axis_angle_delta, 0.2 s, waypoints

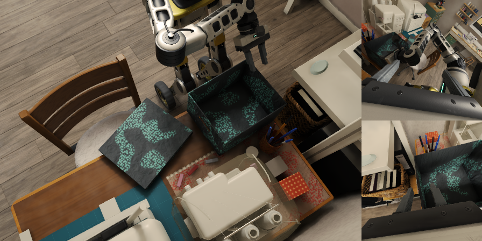R 447 -39 211, 70 -1 -72, 0 -100 1, 43. L 255 53 458, 16 -84 -51, -89 -35 29, 110. Camera 752 -566 1063, -30 20 -93, 54 84 0

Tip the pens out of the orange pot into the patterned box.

right position: 0.9 0.9 -1.7; rotation: 0.94 0.08 0.32 0.6
left position: 0.0 0.0 0.0; rotation: -0.63 0.19 -0.75 0.1
